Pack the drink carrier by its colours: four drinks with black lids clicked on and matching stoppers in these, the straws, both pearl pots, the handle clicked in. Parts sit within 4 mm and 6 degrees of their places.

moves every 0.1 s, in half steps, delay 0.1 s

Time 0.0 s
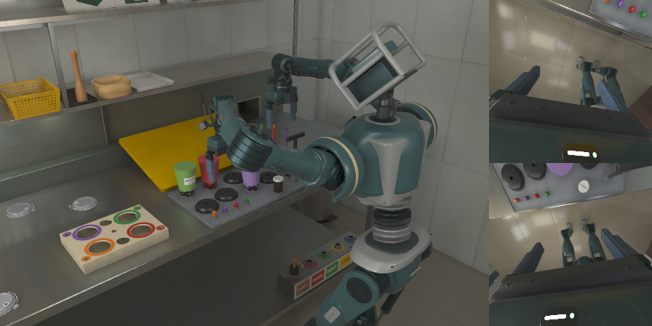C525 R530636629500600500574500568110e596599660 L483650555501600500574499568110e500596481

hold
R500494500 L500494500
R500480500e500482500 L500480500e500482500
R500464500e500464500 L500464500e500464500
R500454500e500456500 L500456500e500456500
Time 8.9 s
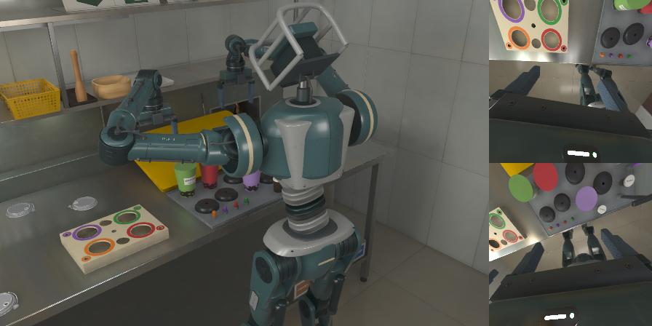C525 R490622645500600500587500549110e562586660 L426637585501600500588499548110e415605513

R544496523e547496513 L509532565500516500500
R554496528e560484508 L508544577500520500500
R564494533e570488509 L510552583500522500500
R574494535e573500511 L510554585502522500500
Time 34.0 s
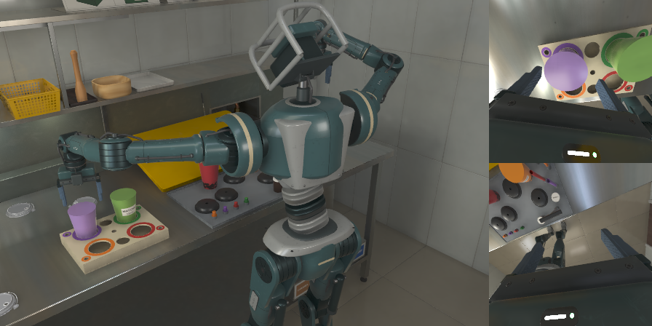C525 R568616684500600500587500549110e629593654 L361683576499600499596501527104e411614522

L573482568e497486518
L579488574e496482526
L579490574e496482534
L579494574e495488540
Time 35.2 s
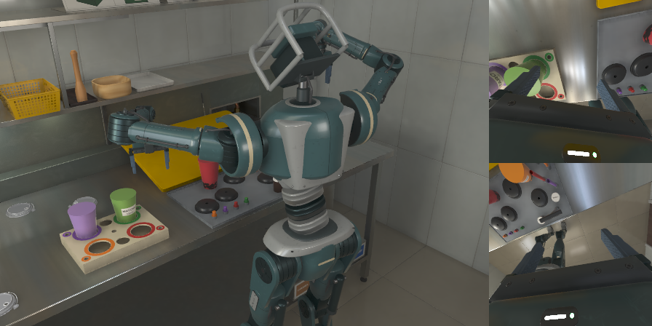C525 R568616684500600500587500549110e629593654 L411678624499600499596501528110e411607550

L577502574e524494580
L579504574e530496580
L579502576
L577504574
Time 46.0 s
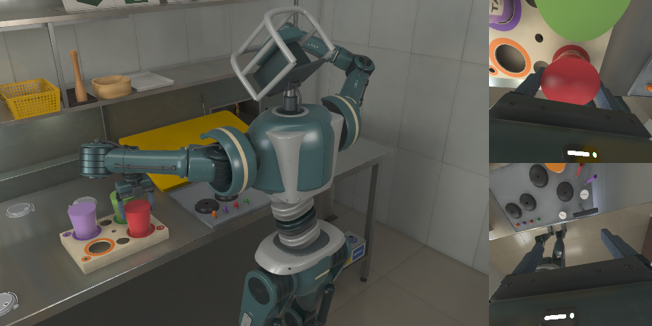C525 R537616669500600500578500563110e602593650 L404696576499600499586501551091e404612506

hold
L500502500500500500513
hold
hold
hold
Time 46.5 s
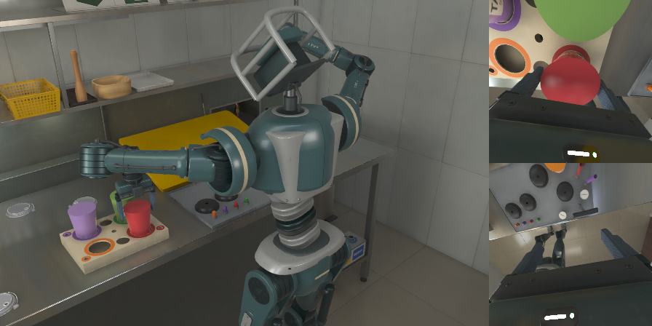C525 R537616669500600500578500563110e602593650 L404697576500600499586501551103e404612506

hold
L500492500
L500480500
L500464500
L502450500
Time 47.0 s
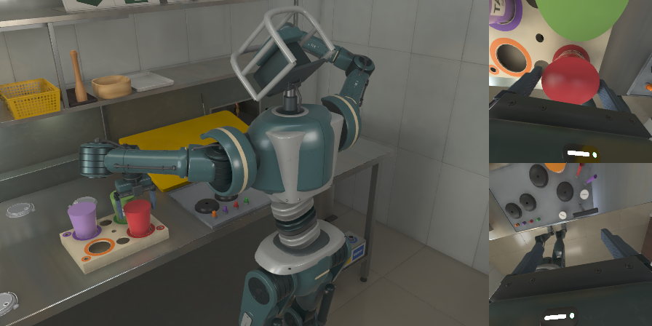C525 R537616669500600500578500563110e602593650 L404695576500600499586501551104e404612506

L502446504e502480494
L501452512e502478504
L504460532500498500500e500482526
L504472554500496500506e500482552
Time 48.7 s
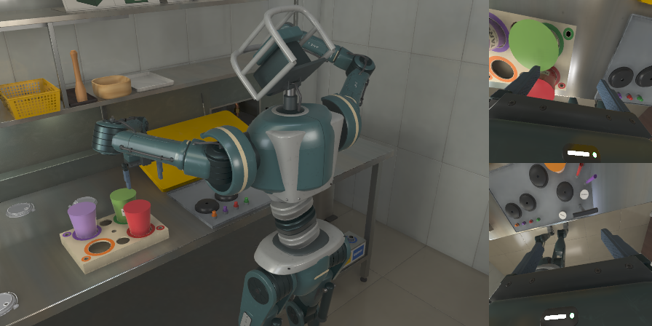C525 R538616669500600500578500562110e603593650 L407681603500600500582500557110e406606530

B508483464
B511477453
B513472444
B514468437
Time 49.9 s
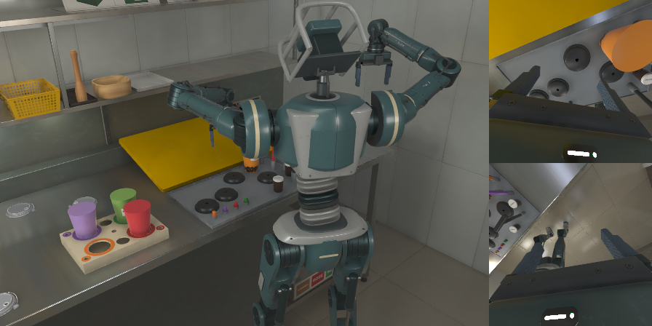C525 R628616681500600500599500515110e674593631 L482681688500600500600500508110e444606625

B507485469
B505491480
hold
hold
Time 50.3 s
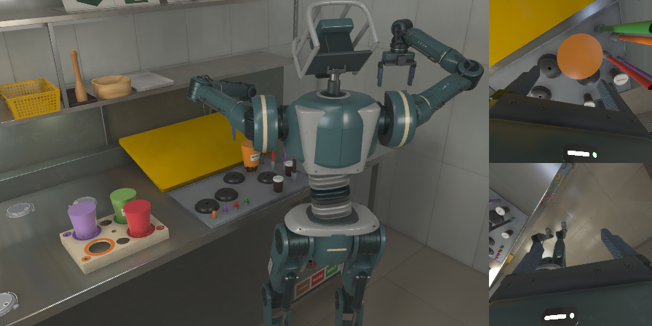C525 R646616677500600500600500505110e687593623 L501681700500600500600500498110e457606641

hold
hold
hold
hold
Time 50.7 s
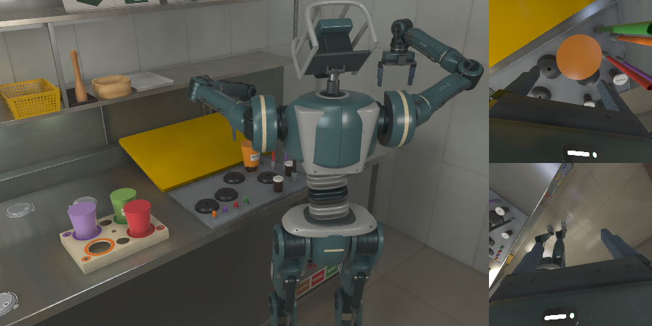C525 R645616677500600500600500505110e686593623 L501681700500600500600500498110e457606641

hold
hold
hold
hold
L503500508
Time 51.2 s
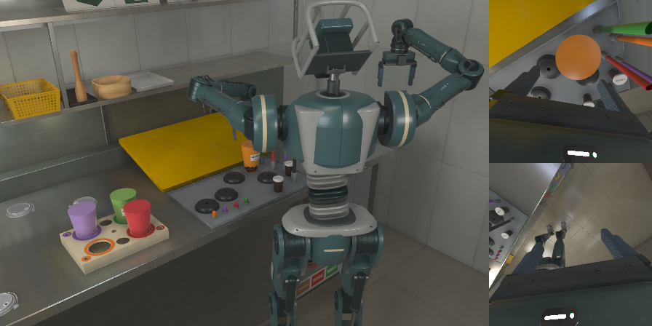C525 R645616677500600500600500505110e686593623 L501681700500600500600500498110e457606641

L507502517
L510508527
L512516531
L508532523
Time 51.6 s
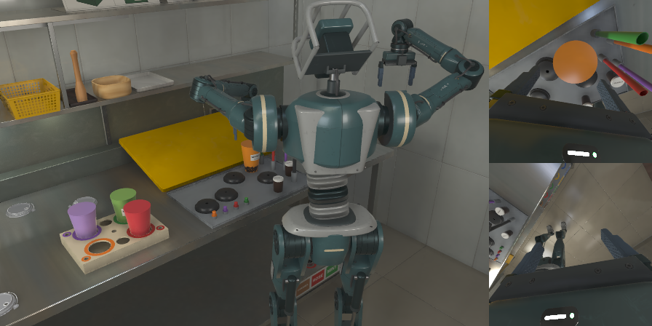C525 R645616677500600500600500505110e686593623 L502682703500600500600500498110e460607644

L503546510
L502550502
L500544500500500500496
L500532500
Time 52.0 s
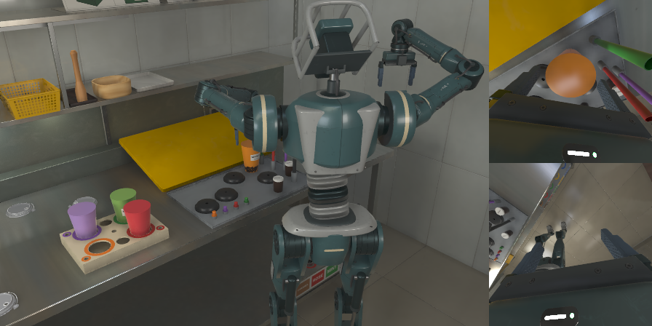C525 R645616677500600500600500505110e686593623 L504691706500600500600500498110e463612647

L500520500502500500496
L500510500
L500502500500500500496
hold
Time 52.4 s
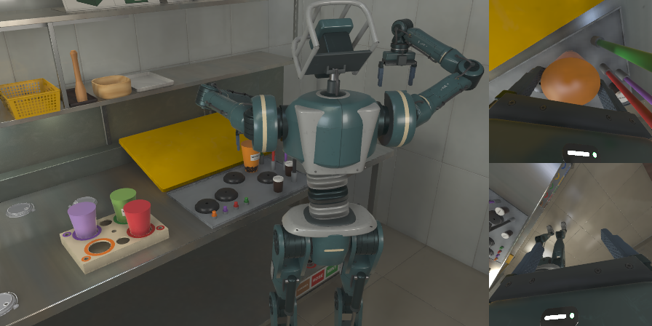C525 R645616677500600500600500505110e686593623 L504696706500600500600500498102e464615647

L500500500500500500496
Le502490500
L500498500500500500496
L500498500
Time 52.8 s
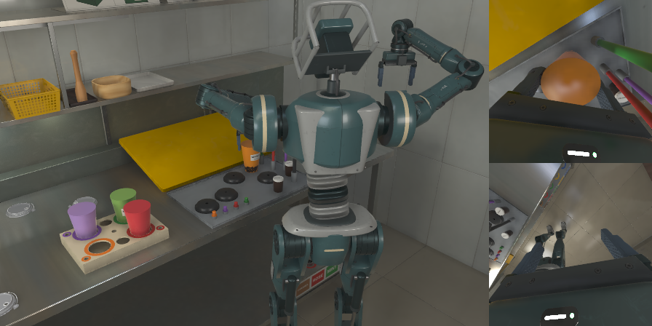C525 R645616677500600500600500505110e686593623 L504696706500600500600500498094e464614647

L500500500500500500496
hold
L500500500500500500496
L500494500500500498505
L500486500
L496470498
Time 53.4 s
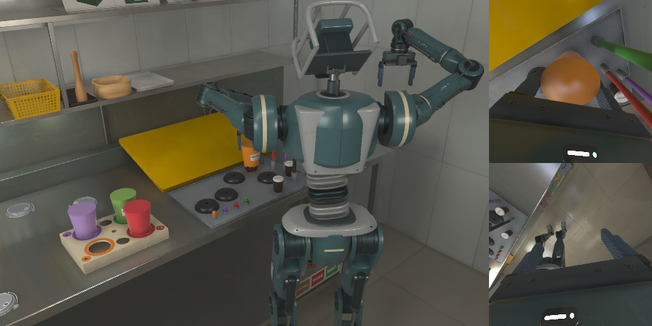C525 R645616677500600500600500505110e686593623 L504696706500600500600500498090e464614647

L488454493
L471440484500498500500
L450436470
L431438461500498500500
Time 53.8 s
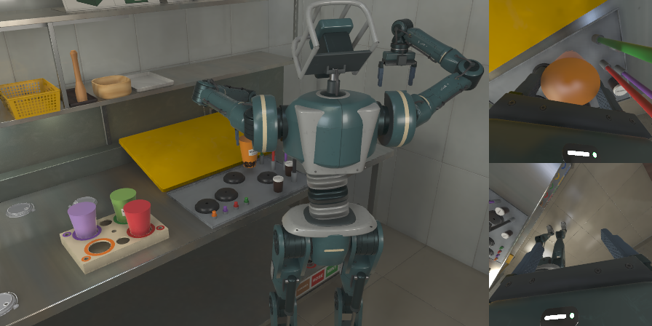C525 R646616677500600500600500505110e686593623 L500688705500600500600500498090e460610644

L423444456e444476440
L419448454500498500500e447482436
L417452454e447488428
L415456454500498502500e453494428
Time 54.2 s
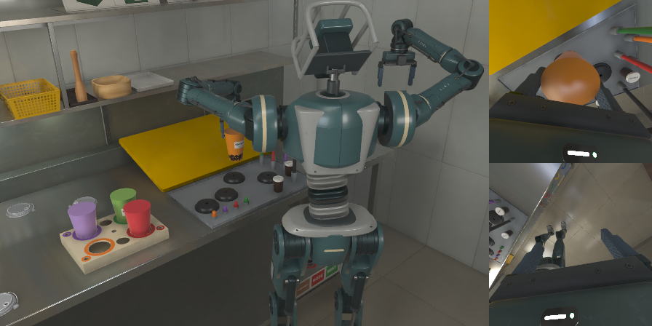C525 R645616677500600500600500505110e686593623 L484675696500600500600500500090e447605630

L413460452500496502500e457502429
L411460451e461506427
L411462451500498500500e467510429
L413466452500498500500e473514434
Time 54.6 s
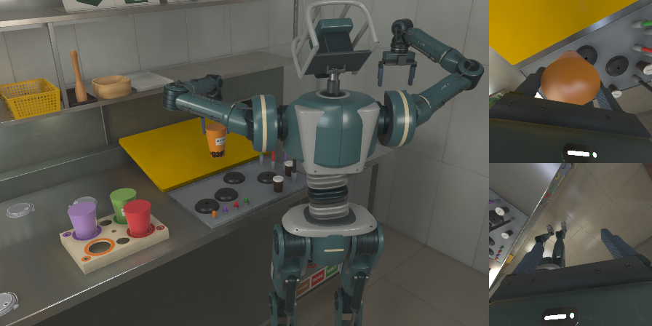C525 R645616677500600500600500505110e686593623 L464666685499600500600501502090e437605614

L415468454500498500500
L423472458
L434478465500498502500
L454486475
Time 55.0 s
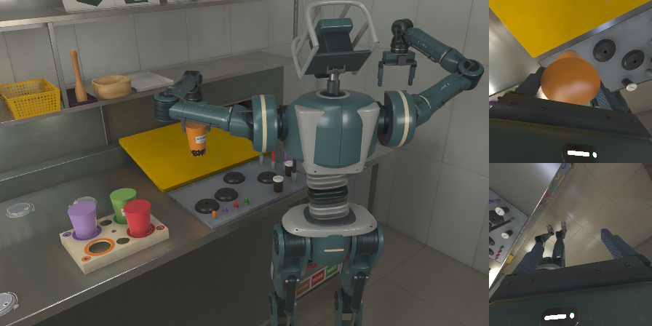C525 R645616677500600500600500505110e686593623 L445660675500600500600500503090e432609600

L471490484500498500500
L485494491
hold
hold
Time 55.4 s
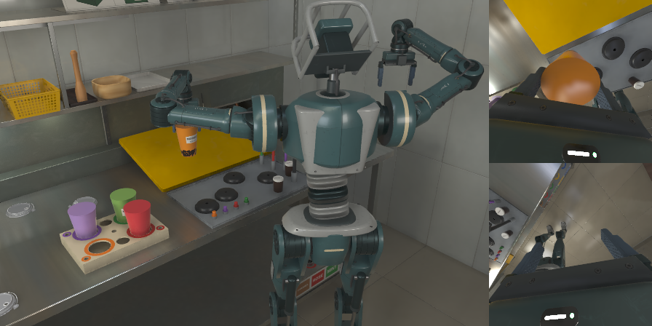C525 R645616677500600500600500505110e686593623 L438658671499600500600501505090e431611595

hold
hold
hold
L500496498
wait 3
B499502503
B498505512
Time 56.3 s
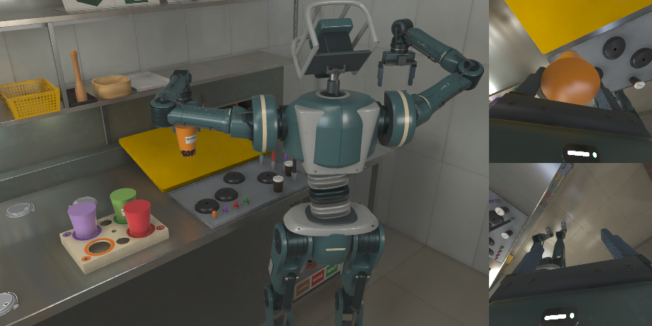C525 R645616677500600500600500505110e686593623 L437658670499600500600501505090e431611595

B497510525
B495515538
B493519548
B491522558
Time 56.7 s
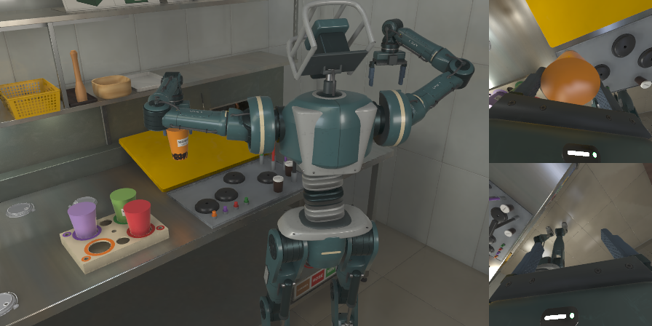C525 R634616681500600500599500512110e679593630 L427658660499600500599501511090e426611584

B490525565
B489527570
B489528573
B489529574
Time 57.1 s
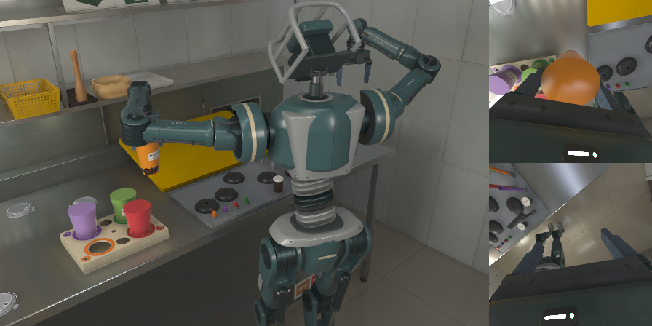C525 R601616687500600500595500531110e655593646 L402658626499600500595501531090e416611551

B489528573
B489526568
B490524563
B492521554
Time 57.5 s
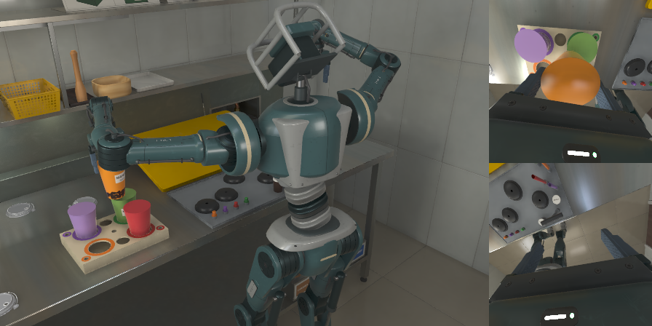C525 R562616686500600500586500552110e624593658 L382658582500600500586500551090e413611512

B494517544
B496513532
B497508520
hold
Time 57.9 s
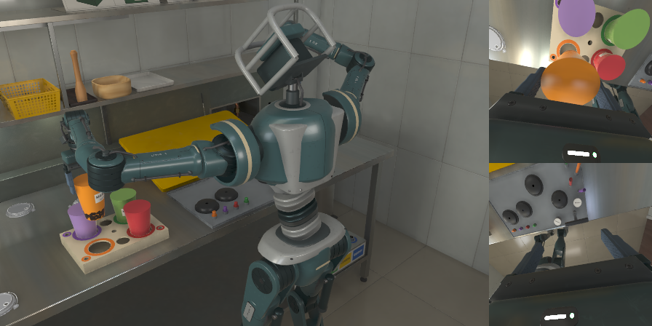C525 R539616681500600500577500563110e604593662 L375658552500600500578500563090e415611488

hold
hold
hold
hold
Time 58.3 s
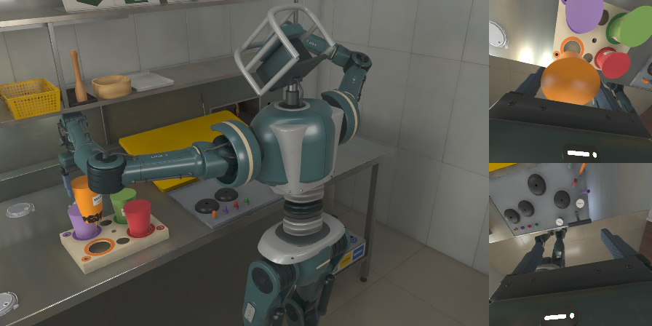C525 R537616681500600500577500564110e603593662 L376658550499600500577501564090e416611486

hold
hold
hold
hold
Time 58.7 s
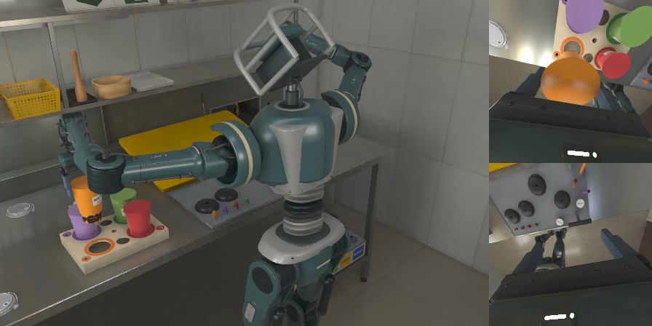C525 R537616680500600500577500564110e602593662 L375658550500600500577501564090e416611486

hold
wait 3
L500504502
L500516504
L499532508
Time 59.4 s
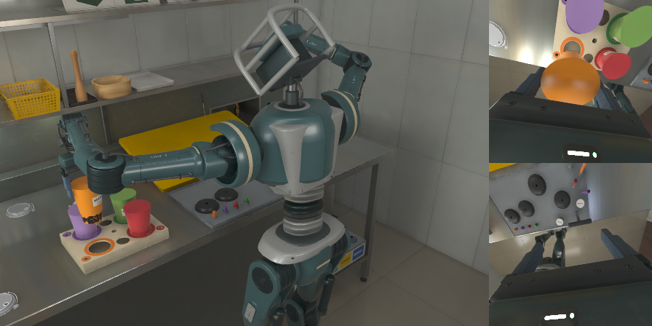C525 R537616680500600500577500564110e602593662 L375659550500600500577501564090e416611486

L499548510498500500500
L499568510
L499580510
L500578504
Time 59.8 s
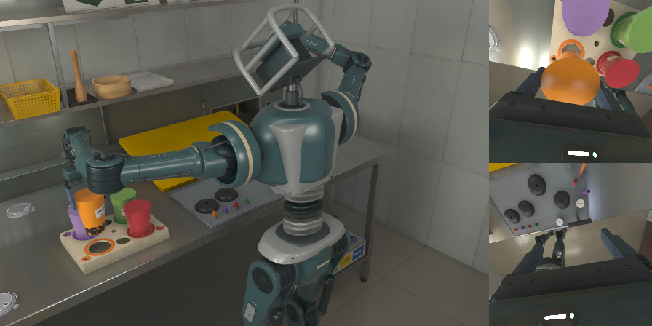C525 R537616680500600500577500564110e602593662 L375673552500600499577501564090e415613487

L500570502
L500560500
L500550498
L500540500
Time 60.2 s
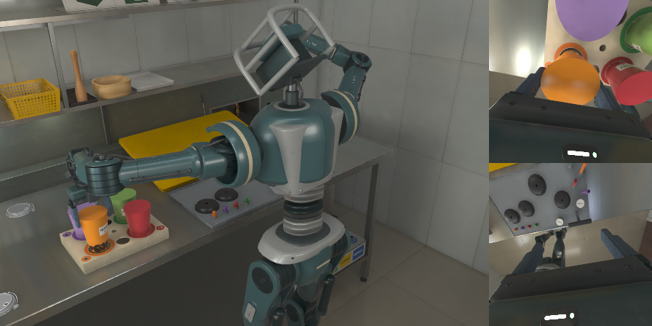C525 R537616680500600500577500564110e602593662 L375689552500600499577501564090e413615490

L500532500e495498514
L500522500
L500510500
L502504498
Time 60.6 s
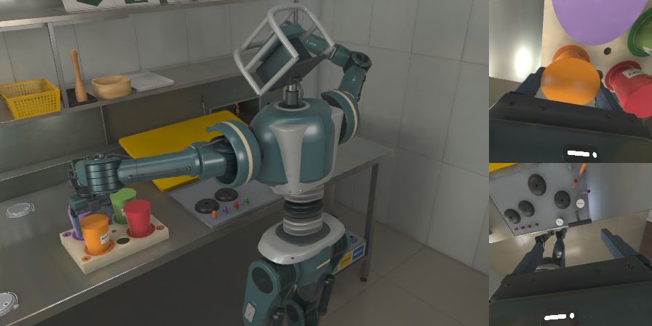C525 R537616680500600500577500564110e602593662 L375696552500600499577501563090e412616492

hold
hold
hold
L500502500500500500514
hold
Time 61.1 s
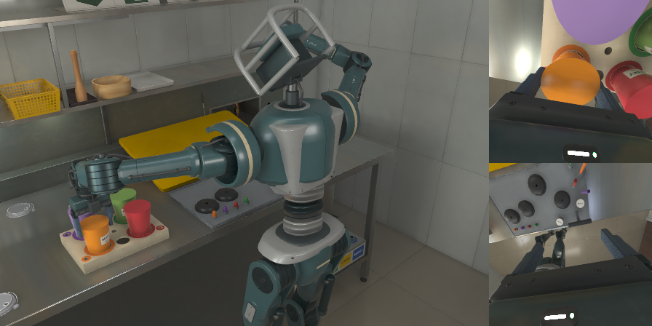C525 R537616680500600500577500564110e602593662 L375696552500600499577501564090e412616492

hold
hold
L500494500
L500486500
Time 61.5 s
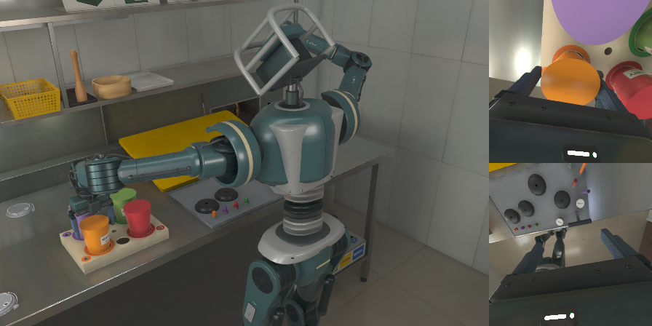C525 R537616680500600500577500564110e602593662 L375696552500600499577501564104e412616492

L500470500
L502454498
L504448502
L506452506
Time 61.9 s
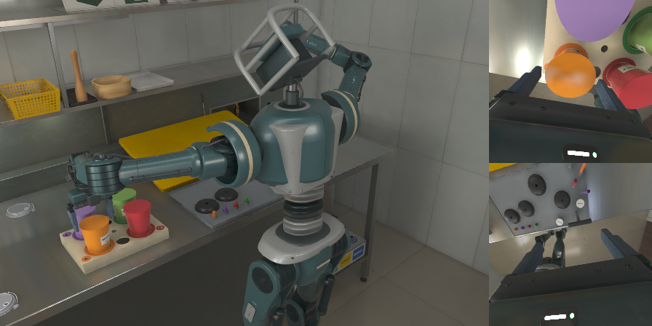C525 R537616680500600500577500564110e602593662 L375688552499600499577501564104e413615490

L519462515
L538466533500504498500
L556472550500506498496
L572482563500508500500e490482527
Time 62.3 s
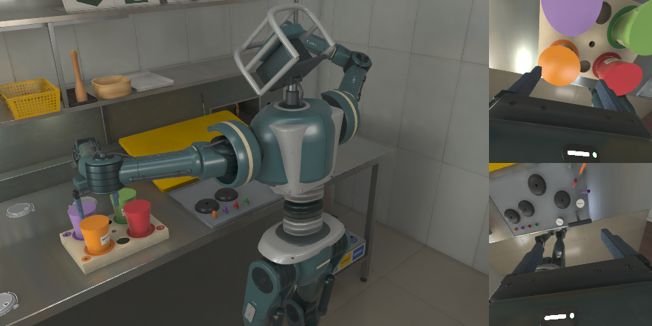C525 R537616680500600500577500564110e602593662 L381680558500600499578500562104e413614490

L579492570500508500497
L581498572500508500500
L581504570500508500500
L581508572500508498500
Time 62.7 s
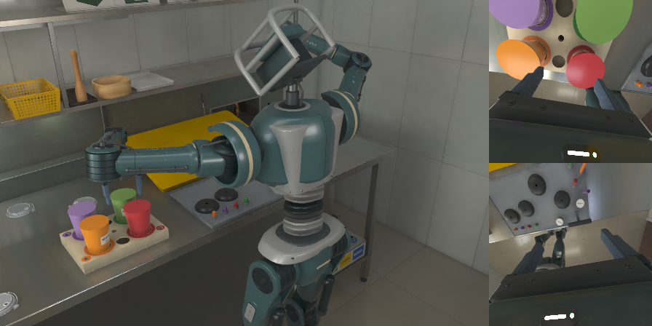C525 R537616680500600500577500564110e602593662 L399678573499600499582501557097e410610498

L581514572500508498500e486480577
L581516572500508500500
L579518572500508500500
L579524570502508498500
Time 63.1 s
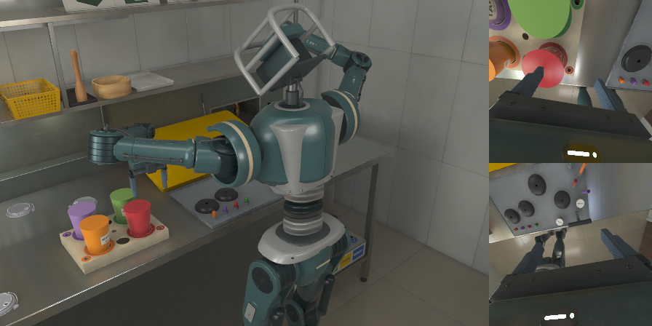C525 R537616680500600500577500564110e602593662 L417681589500600499585501552097e407607515

L579528570502508500500
L579530572502508500500e511502599
L577532570500508500500
L575538568500506500500
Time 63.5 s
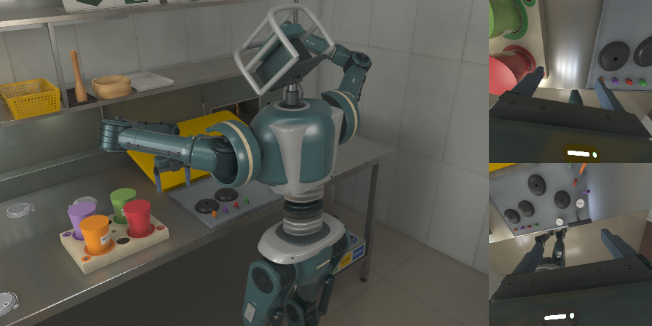C525 R537616680500600500577500564110e602593662 L435688605500600499588501547097e408607536

L573542566502506498500
L570544563502508498500e536526589
L560542557500506500500
L551540546500504500500
